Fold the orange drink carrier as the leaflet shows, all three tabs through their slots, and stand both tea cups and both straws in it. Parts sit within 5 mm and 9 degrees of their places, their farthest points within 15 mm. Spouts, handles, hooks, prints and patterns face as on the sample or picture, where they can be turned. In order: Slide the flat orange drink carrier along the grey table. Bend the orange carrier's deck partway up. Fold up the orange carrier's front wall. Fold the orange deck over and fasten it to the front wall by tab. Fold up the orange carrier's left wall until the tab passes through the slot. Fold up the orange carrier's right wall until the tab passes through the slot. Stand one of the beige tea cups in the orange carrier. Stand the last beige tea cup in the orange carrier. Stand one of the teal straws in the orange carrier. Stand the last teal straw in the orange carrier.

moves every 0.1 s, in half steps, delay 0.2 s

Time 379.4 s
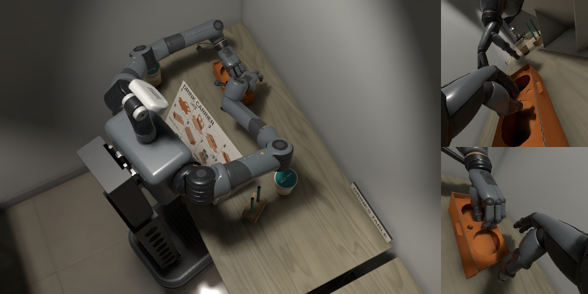C566 R511923507506599510546488588096t517488622i529606623m506606625r482606621e539862399 L499936529523592470446538575015t517470624i525437625m506440621r486437621e410880513

R522434487502496510500 L499468504t500501501i500498501m500501500
R525416480501494514500 L497456503t500516501i502484502m500514482r501520481
R531406473501492517500e527446447 L497446500t500528500i503471502m500518472r502526464
R537408466503492518500e525446440 L500440500t500533498i503470500m500512468r501520459
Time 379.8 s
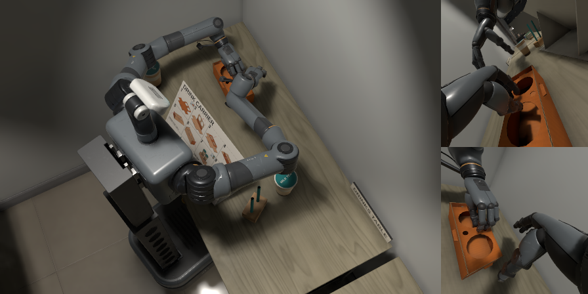C566 R514912505499599511544491589096t517487622i529606623m506606625r482607621e542857395 L499932529522593470446538575017t517471625i525435625m506441621r486438620e409879514

R542414457504492517500e522450432 L498440499t500526497i502477498m500504477r500506471e492486506
R545422447503492515500 L490444497496494502500t500516497i502486497m500500483r500499484e471480509
R549426439501492517500 L475454489490484502500t500509498i501492498m500501491r500500493
R549434434503492518500 L459462486486476501500m500500495r500498494
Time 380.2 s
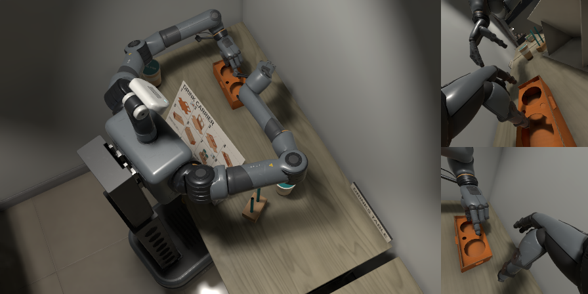C566 R522892497486598512539494592096t517487622i529606623m506606625r482607621e548846382 L498919529522593469445538575061t517507624i528401626m506457585r487462575e406875515

R548440428503492518500 L449466486482470500500m500499496r500499496
R551450422501492517500 L445470487482468500500i500499500
R553460419501492517500 L444474489482470500500
R556470416503492518500 L442476490482472500500r500500499e413462478
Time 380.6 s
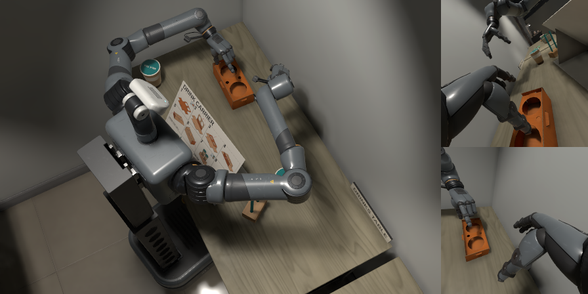C566 R533878482472595513534497594096t517487622i529606623m506606625r482607621e549838363 L489911526528589464432544558069t517512622i529396624m506456576r487460568e389871515

R557478412503492518500 L440476491483470501500e416462473
R555484411501492517500 L440478491483470501500e419478462
R554492409501492517500 L440482491482472500500e427494456
R555500408503492518500 L437486494480472502500e428498449
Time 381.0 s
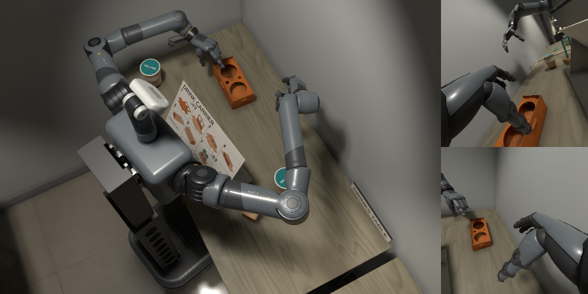C566 R544872463459590513528499596096t517487622i529606623m506606625r482607621e546834345 L476905524536585461420550535070t517512622i529395624m506456575r487460567e369864510

R554510409503490518500 L437488494482470503500e430508440
R552520408501490517500 L437488494483470501500e432518432
R549528408501492517500 L434488497483470501500e439524427
R547536411503492518500 L433490498483472501500e443516425
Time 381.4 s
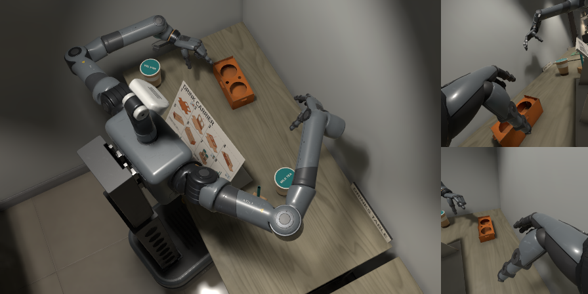C566 R556871444446583512521499598096t517487622i529606623m506606625r482607621e540833332 L463901522544579459415552509070t517513622i529395624m506456575r487460567e353863499

R544546414503492518500 L435492499483470501500
R542554417501492517500 L436492498482470503500e456504425
R536564421501492517500 L436494498480472502500e461514419
R530572428501492517500 L436494498483472501500e469522416
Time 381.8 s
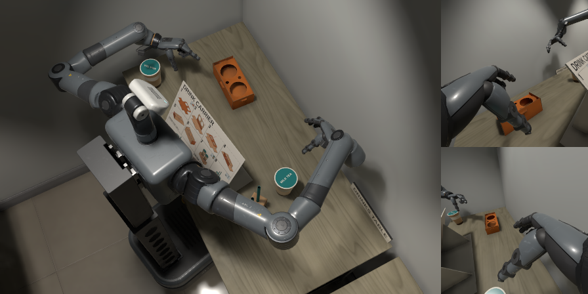C566 R565879424435575511515498599096t517487622i529606623m506606625r482607621e537835327 L449899522553575460416551482070t517513622i529395624m506456575r487460567e340866482

R523582436503492515500 L435496499483470501500e477528412
R516588445504492517500 L436496501483470501500e486532412
R511588457503494515500 L436498501483472501500e495534414
R500582469501494511500e505564515 L436498501483472501500e502532418
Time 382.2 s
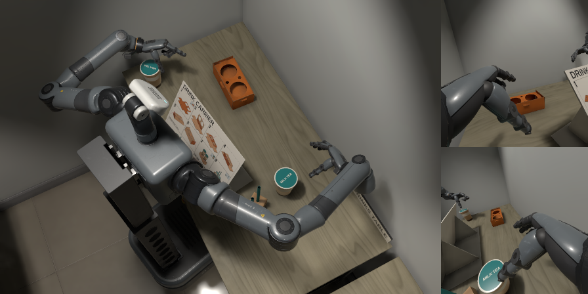C566 R571896409425565509510497599096t517487622i529606623m506606625r482607621e539842328 L435898522561570464422545456070t517513622i529395624m506456575r487460567e332870463

R480570486499496507500e494560498 L435500502482470500500e508532420
R467552498e487540484 L435500502482470500500e514532425
R468534504500500500500 L435502502483472501500e519530432
R476524503 L435504502483472501500e524530439
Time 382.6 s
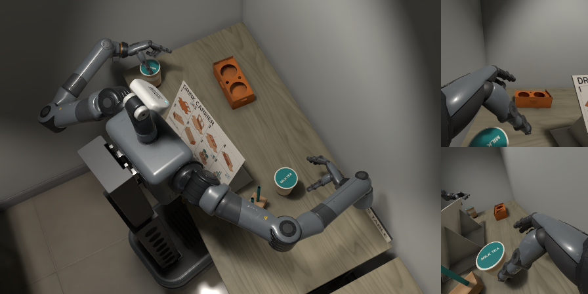C566 R569912404419559508507496600096t517487622i529606623m506606625r482607621e540854330 L421897522569566470435538434070t517513622i529395624m506456575r487460567e333877444

L437504506483470501500e528532442
L438506508483470501500e532534451
L438508508483472501500e534534460
L438510511483472501500e534534469
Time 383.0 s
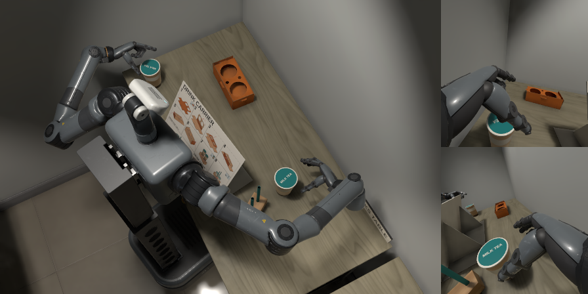C566 R565916404419559508507496600096t517487622i529606623m506606625r482607621e538857328 L407898524574563478452527417070t517513622i529395624m506456575r487460567e338884430

L441514513483470501500e529524475
L444520516482470503500e527522481
L449526520483470504500e523520488
L459530523485472503500e511510493
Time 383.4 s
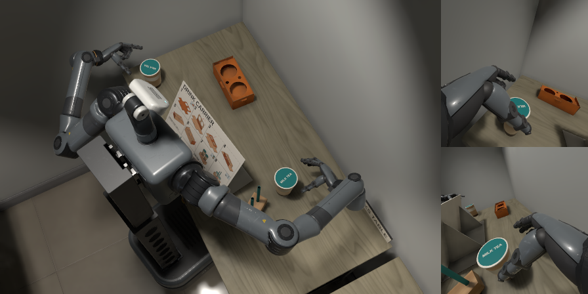C566 R565916404420559508507496600096t517487622i529606623m506606625r482607621e538857328 L393901526578561487472515405070t517513622i529395624m506456575r487460567e345891422

L469534527486472501500
L485538524486476501500
L512542513492486501500
L531544503e504502493
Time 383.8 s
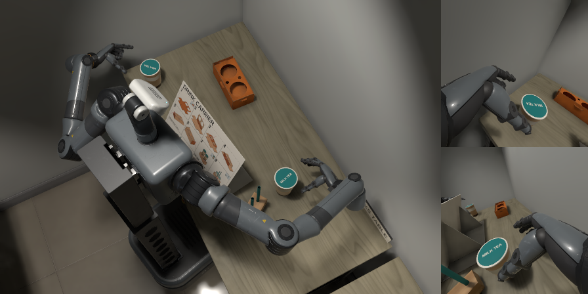C566 R565916404420559508507496600096t517487622i529606623m506606625r482607621e538857328 L385908532579561496493502400070t517513622i529395624m506456575r487460567e348894421

L531536500e501498493
L521524500
L508512499
hold
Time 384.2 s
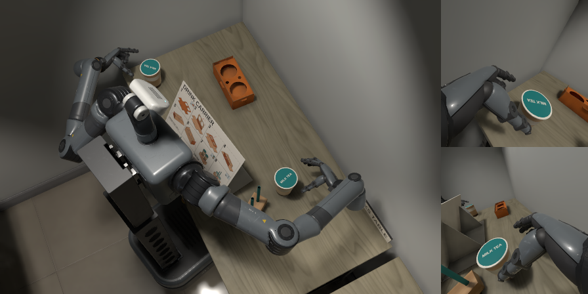C566 R565916404419559508507496600096t517487622i529606623m506606625r482607621e538857328 L390915533579561498497500400070t517512622i529395624m506456575r487460567e349894420

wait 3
R498500499 L501498498
L500496497
hold
L498500499
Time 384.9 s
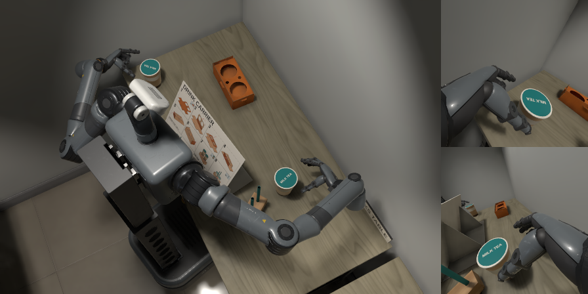C566 R565916404419559508507496600096t517487622i529606623m506606625r482607621e538857328 L392917533579561498497500400070t517513622i529395624m506456575r487460567e349895420

hold
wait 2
Lm500500503
Li500499500m500499518r500501511
Lm500479539r500492535
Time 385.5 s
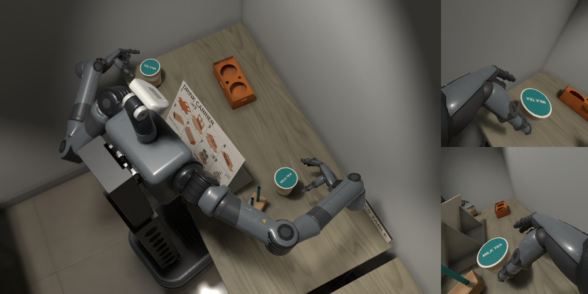C566 R565916404420559508507496600096t517487622i529606623m506606625r482607621e538857328 L391917533579561498497500400070t517513622i529395624m506456575r487460567e349894419

Lm500446544r497459552
Lm500446529r496441542
Lr496448519
R498500499 Lm500482500r497469502
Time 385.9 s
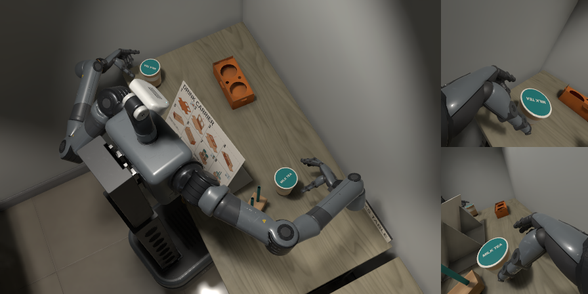C566 R565916404420559508507496600096t517487622i529606623m506606625r482607621e538857328 L391917533579561498497500400075t517513622i529395624m506447606r487459591e349894419

Lm500490500r499485498
R498500499 L501500498r499492498
R490512494 L513510498
R478526486 L528522498
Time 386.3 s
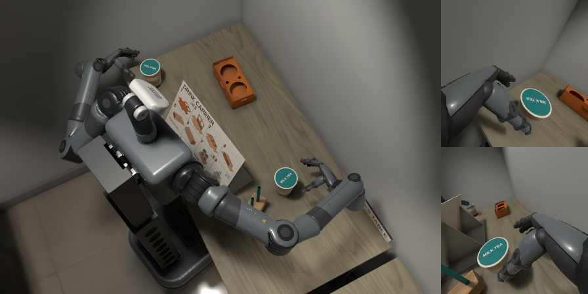C566 R565916404419559508507496600096t517487622i529606623m506606625r482607621e538857328 L391917533579561498497500400096t517512622i529395624m506397625r483399623e349894419

R465536491 L538530498
R457538501 L544534498
R455534504 L541532498
R461528503 L534528500
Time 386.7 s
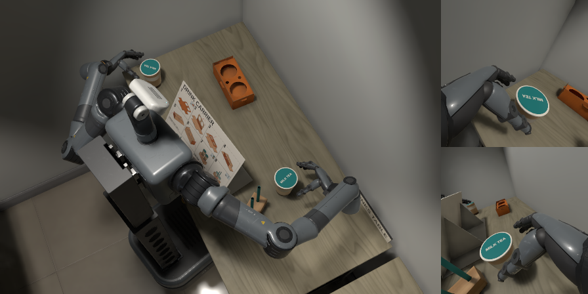C566 R560921402420559508507496600096t517487622i529606623m506606625r482607621e536857325 L397921532579561498497500400096t517512622i529395624m506393625r482393621e351896419

R469522505500502500500 L527522499e507506501
R476518503 L523518498e499500502
R486510501 L514510499e496498502
hold
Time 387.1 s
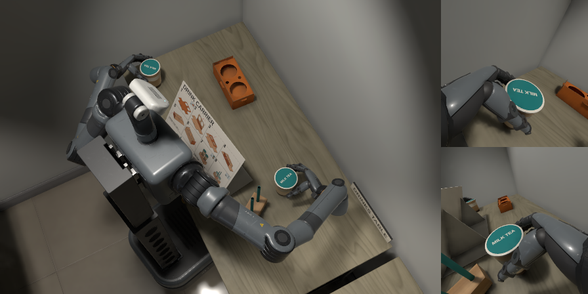C566 R552927403419559509508496600096t517487622i529606623m506606625r482607621e534857322 L405927532579561498497500400096t517512622i529395624m506393625r482393621e354899419

L500502500
Li500498500
Rt500502501i500495502m500498500r500498500 Lt500499501i500499500m500502500r500503500
Rt500507502m500493500r501493500 Lt500493502m500508500r501508500
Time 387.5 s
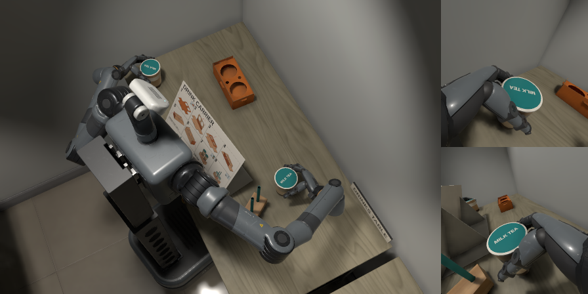C566 R550929403419559509508496600096t517487622i529606623m506606625r482607621e534858322 L406928532579561498497500400096t517512622i529395624m506393625r482393621e354899419

Rt500511502m500489500r501489500 Lt500488502m500511500r501512500
Rt500513501i500499500m500489500r501489500 Lt500497501m500511500r501512500
Rt500499500m500489500r501489500 Lt500502500m500511500r501512500
Ri500501500m500488500r501489500 Lm500512499r501512500
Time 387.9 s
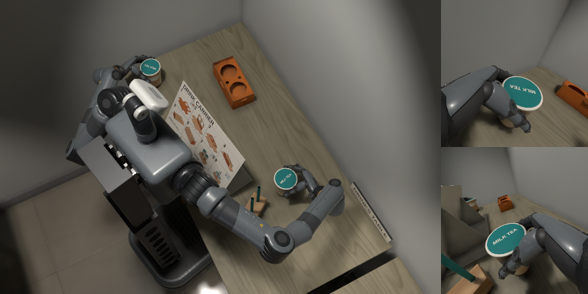C566 R550929403419559509508496600093t517492623i529603625m506600625r483600621e534858322 L406928532579561498497500400094t517508623i529394623m506400625r483401621e354899419

Rm500488500r501489500 Lm500512500r501510500
Rt500503501i500499500m500501500r500503500 Lt500495501i499507502m500499500r500496500
Rt500512503i500494502m500502500 Lt500487503i499511503m500498500
Rt500519503i499491502m500501499 Lt500479503i499514503m500500499
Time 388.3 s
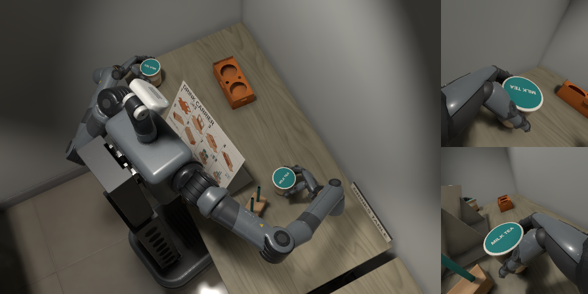C566 R550929404419559509508496600086t517492623i529602625m506587625r484585621e534858322 L406928532579561498497500400089t517509623i529394624m506413625r484416621e354899419

R500500500t500518502i500492501m500496499r500500499
Rt501513501i500492501 Lt501485502i500508501m500507500r500502500
R499498502m500494500r500498500 L500498500i500507501m500508500
R500488500 L500488500t501487501
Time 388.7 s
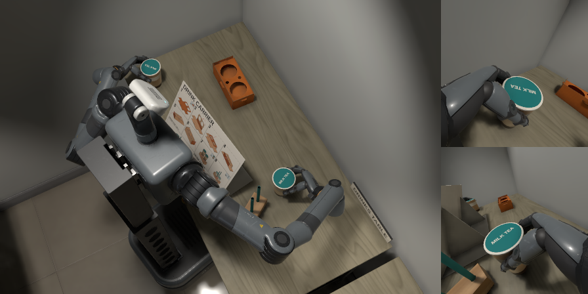C566 R550929403419559509508496600073t516503626i528595626m506588624r483591621e534858322 L406928532579561498497500400076t516500625i528405626m506410624r483409621e354899419

R501474498 L500474500
R500458500 L500458500
R500448500 L498448499
R501452498t503511501 L497452497t503487501m500508499
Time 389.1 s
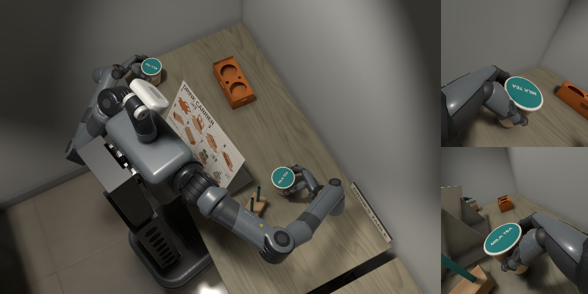C566 R550927403419559509508496600071t515503625i528593627m506588625r484589621e534856321 L406926532579562498497500400074t515499625i528407626m506411625r484411621e353898419

R500466497t501508499i500497499r500499500 L498462499
R498484499i500498499r500498500 L500478500
R500496500t499485497i501509497m500498500r500496500
Rt499488498i500504498r500495500 L500496500
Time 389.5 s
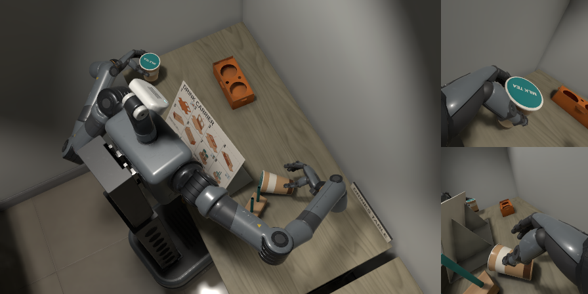C566 R550917403420559509508496600055t518514626i527588627m506583625r484589621e533850319 L406917532579562498497500400074t515499625i528407626m506411625r484411621e351896420

Rt499497499i500497499m500499500r500495500 L500496500
Rt500507499i499489500r500496500
Rt500503500i500495500r500497500
Rt500504500i500496500 Lt504486501i500505500r500501500
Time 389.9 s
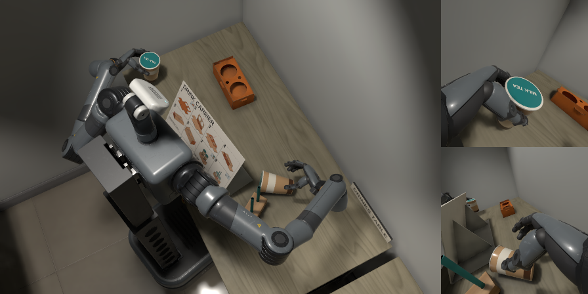C566 R550916403419559509508496600064t517505624i528591625m506581625r484584621e533850319 L406916532579562498497500400074t515499625i528407626m506411625r484411621e351896420

Rt500503500i500499500m500499500
R500500500500500497500t500502500i500500501m500501500r500501500 L503490500500502500500
R497500503497498492500t500491501i501509501m500510501r499510501 L510478501498508499500
R496500507493496486500t500479500i502517500m500521501r498518501 L520466504498516499500
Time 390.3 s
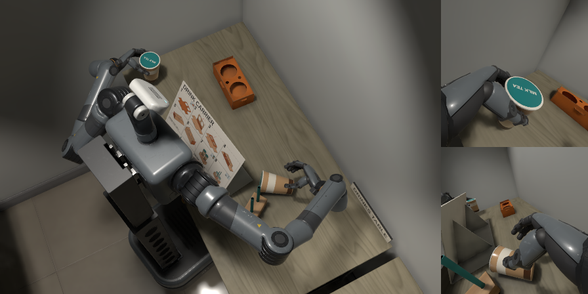C566 R550916403419559509508496600054t517512624i527583625m506581625r484581621e533850319 L406916532579562498497500400073t517499625i528407626m506411625r484412621e351896420

R495500512490496481500t500477498i502517499m500523500r498520500 L536456507498524499500
R495500515487496476500i501511498m500516499 L550450509498530496500
R495500515484494473500i501506498r499509499 L562454511498532496500
R493502515485494471500 L569460512497534497500
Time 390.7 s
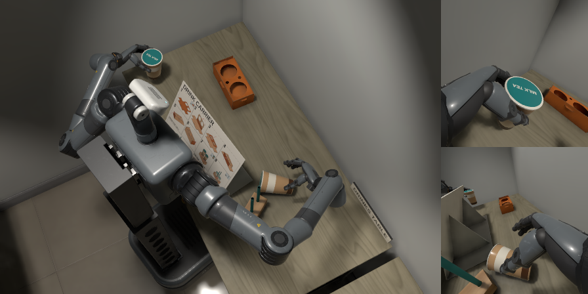C566 R550917405426567504506500600089t517494624i528600625m506600626r483598622e533847319 L411909533578561488486499401073t517499625i528407626m506411625r484412621e347895427

R494502516485494471500 L573464513497534497500t501486501m500509500r500501500
R494502516485494471500 L578470514498534496500
R494502516483494470500 L580476511498532496500
R493504515483494470500 L580478511498532496500
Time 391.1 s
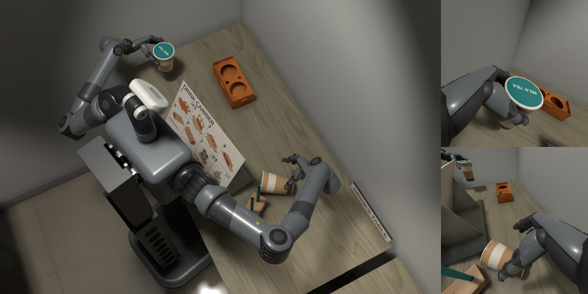C566 R549918408442581492503511599096t517488622i529603625m506607625r482607621e532842319 L426900534574559467461498408073t517499625i528407626m506411625r484412621e345896448

R493502515486494470500 L582480512498532496500
R493502515485494471500 L582484512498534499500
R494502516485492471500 L582488512498534499500
R494504516485492471500 L582490512498532496500
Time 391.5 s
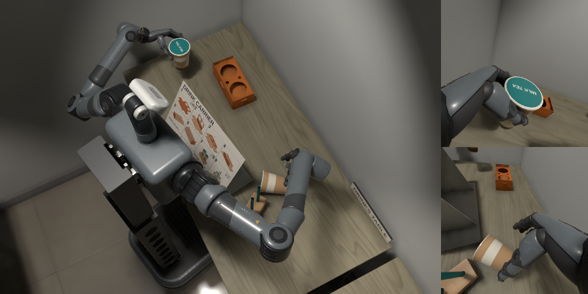C566 R548919410460589481502522598096t517488622i529603625m506607625r482607621e533840320 L441896536566557450441498419073t516499625i528407626m506411625r484413621e351896469

R493506515485494471500 L585492512498532496500
R491508511488496474500 L584494509498532496500
R486516504493496481500 L584496509498532496500
R481522497496498489500 L583498510498532496500
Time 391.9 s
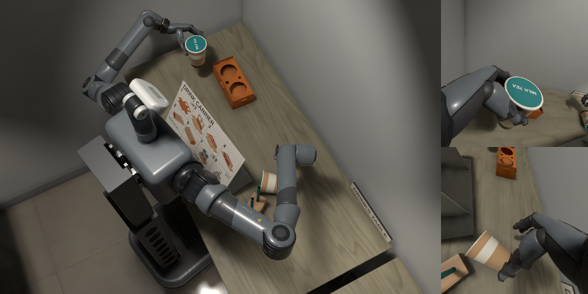C566 R548920414482593469503532595096t517488622i529603625m506607625r482607621e535842322 L459894538551555434422498438073t516499625i528407626m506411625r484413621e364894489

R480526493 L585500512498532496500
R485520493 L584506509500532497500
L583512508500530497500
R498502496 L569520506498526499500
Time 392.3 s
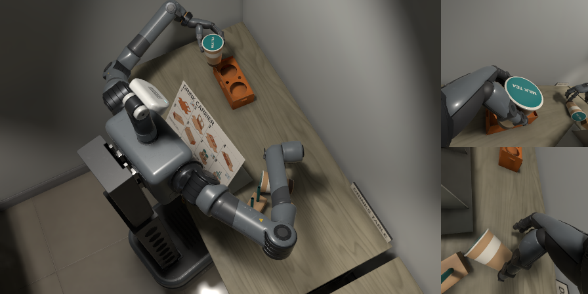C566 R545924414494593464506537593096t517488622i529603625m506607625r482607621e535845322 L479895540531552420407499463073t516499625i528407626m506411625r484413621e385890504

L543532502498518499500
L520538501501508498500
L504534501
L497522500
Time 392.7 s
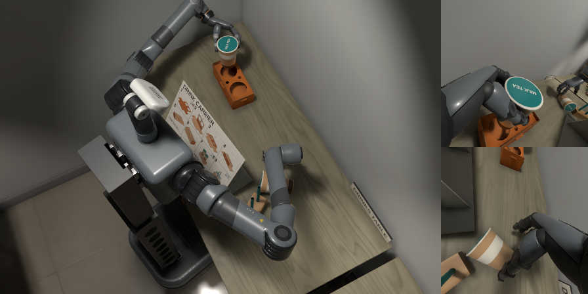C566 R544926413494593464506536593096t517488622i529603625m506607625r482607621e535845322 L494900542515550415401500483073t516499625i528407626m506411625r484413621e406885510

L497508500
hold
hold
Lt504486501i501505501m499509499
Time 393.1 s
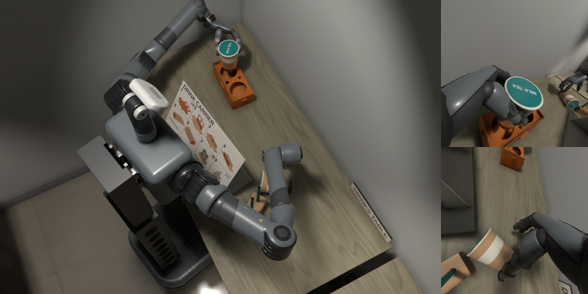C566 R544925413494593464506536593096t517488622i529603625m506607625r482607621e535845322 L494906542514551415401500484073t516499625i528407626m506411625r484413621e408886509

hold
hold
hold
hold
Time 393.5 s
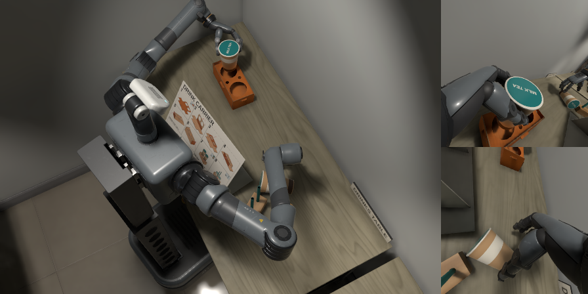C566 R544925413494593464506536593096t517488622i529603625m506607625r482607621e535845322 L494906542514551415401500483073t516499625i528407626m506411625r484413621e408886509

L500496497
Lt501486501i501505500m499508499
hold
hold
hold
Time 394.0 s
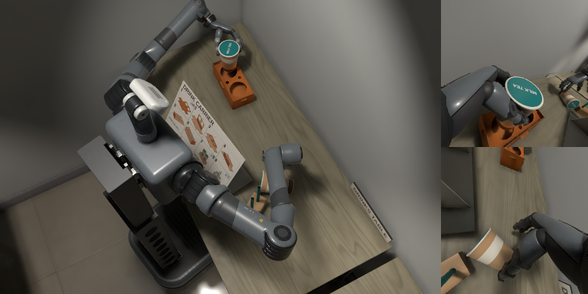C566 R544925413494593464506536593096t517488622i529603625m506607625r482607621e535845322 L494906542514551415401500483073t517499625i528407626m506411625r484413621e408886509

Lt503486501i501505501m499509499
Li501505501m499509499
Li501505501m499509499
Li501505500m499509499
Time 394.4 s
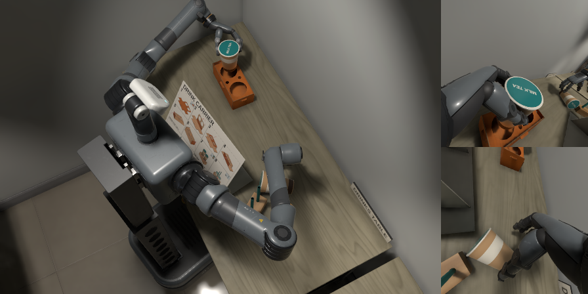C566 R544925413494593464506536593096t517488622i529603625m506607625r482607621e535845322 L494906542514551415401500483073t516499625i528407626m506411625r484413621e408886509

Li501505500m499509499
Li501505500m499509499
Li501505501m499509499
Li501505501m499509499
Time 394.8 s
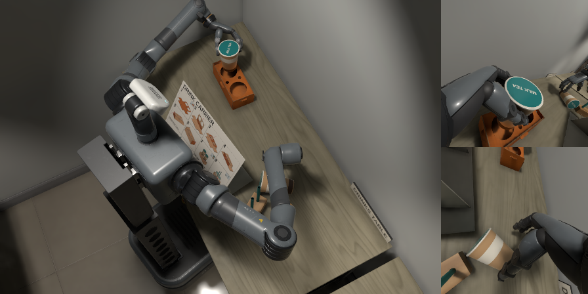C566 R544925413494593464506536593096t517488622i529603625m506607625r482607621e535845322 L494906542514551415401500483073t517499625i528407626m506411625r484413621e408886509

Li501505501m499509499
Li501505500m499509499
Lt502485501i501505500m499509499
Li501505500m499509499
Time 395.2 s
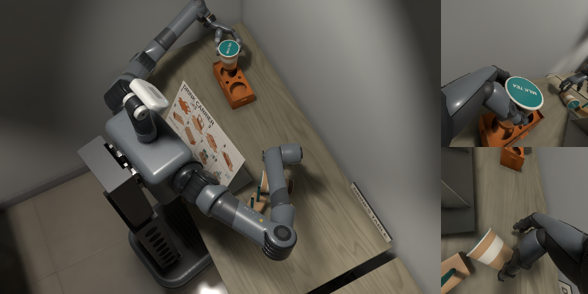C566 R544925413494593464506536593096t517488622i529603625m506607625r482607621e535845322 L494906542514551415401500483073t517499625i528407626m506411625r484413621e408886509

Li501505501m499509499
Li501505501m499509499
Li501505501m499509499
Li501505500m499509499
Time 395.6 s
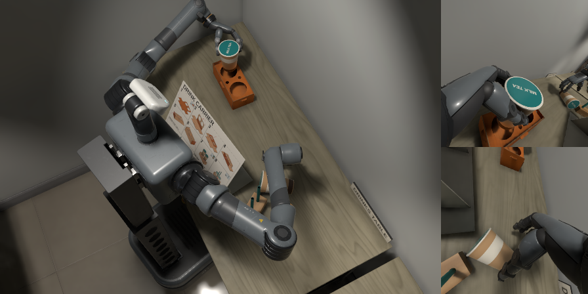C566 R544925413494593464506536593096t517488622i529603625m506607625r482607621e535845322 L494906542514551415401500483073t516499625i528407626m506411625r484413621e408886509

Li501505500m499509499
Li501505500m499509499
Li501505501m499509499
Li501505501m499509499
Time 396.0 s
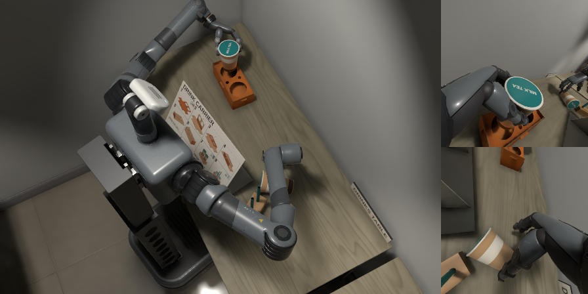C566 R544925413494593464506536593096t517488622i529603625m506607625r482607621e535845322 L494906542514551415401500483073t516499625i528408625m506411625r484413621e408886509

Lt502486501i501505501m499509499
Li501505500m499509499
Li501505500m499509499
Li501505500m499509499
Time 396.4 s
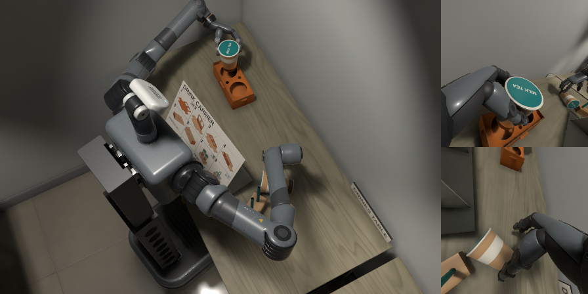C566 R544925413494593464506536593096t517488622i529603625m506607625r482607621e535845322 L494906542514551415401500483073t516499625i528407626m506411625r484413621e408886509

Li501505501m499509499
Li501505501m499509499
Li501505501m499509499
Li501505500m499509499
